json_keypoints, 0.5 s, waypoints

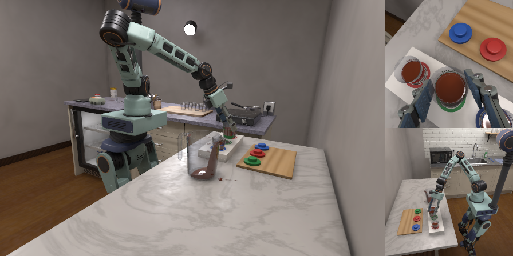R 485 98 119, 38 38 -84, 72 -69 1, 57. Base. Camera 761 -850 351, -43 87 -25, 89 45 4
{"arm": {"points": [439.5, 52.3, 219.7, 457.2, 125.0, 118.2, 513.0, 71.4, 119.1]}, "base": [0.0, 0.0, 0.000]}

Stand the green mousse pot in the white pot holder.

{"arm": {"points": [427.3, 48.9, 211.9, 441.4, 122.3, 110.6, 498.7, 72.0, 110.9]}, "base": [0.0, 0.1, 0.000]}
